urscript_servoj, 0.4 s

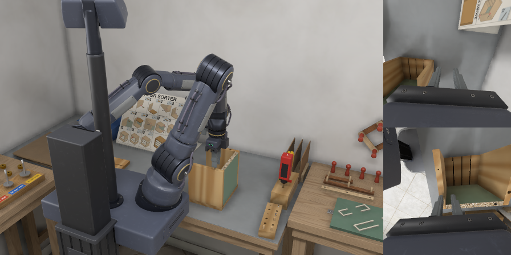R joints 14 8 11 129 -30 47 -72, 315 -255 206, -1 0 -100, 100 0 -1, 19. L joints -45 71 -32 49 13 75 117, 554 -105 210, 0 1 -100, 100 1 0, 30. Torso joints 582. Base. Camera -960 -766 1019, 81 39 -43, 43 -90 0
servoj([0.2508, 0.1333, 0.1975, 2.2560, -0.5280, 0.8174, -1.2499]) # right
rq_move(212) # right
servoj([-0.7924, 1.2412, -0.5571, 0.8514, 0.2223, 1.3170, 2.0399]) # left
rq_move(186) # left
set_torso([0.582])
set_base([0.000, 0.000, 0.0000])

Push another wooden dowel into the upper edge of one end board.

servoj([0.2645, 0.0674, 0.1968, 2.2544, -0.4845, 0.8575, -1.3140]) # right
rq_move(213) # right
servoj([-0.7953, 1.2361, -0.5579, 0.8536, 0.2216, 1.3199, 2.0406]) # left
set_torso([0.581])
set_base([0.000, 0.000, 0.0004])
